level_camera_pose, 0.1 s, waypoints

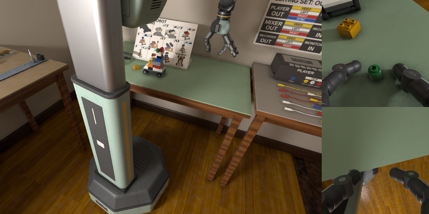R 291 318 868, 0 100 0, 84 0 -54, 36, tips 0 -28 145, 23 102 129, 0 26 147, -23 103 129. L -243 541 1113, 73 44 -53, -65 19 -74, 39, tips 0 31 143, 23 -101 130, 0 -26 147, -23 -101 130. Base. Camera 1299, 4 63 78, 100 -7 0
R573579467500600500584500446036t500500500i500500500m500500500r500500500 L439635528573544447435519426039t500500500i500500500m500500500r500500500 B500500500

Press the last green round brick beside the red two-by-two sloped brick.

Rt500499500i500501500m500501499 L439635528572545447434519427045t500505502i500499499m500499500r500498498 B501501500
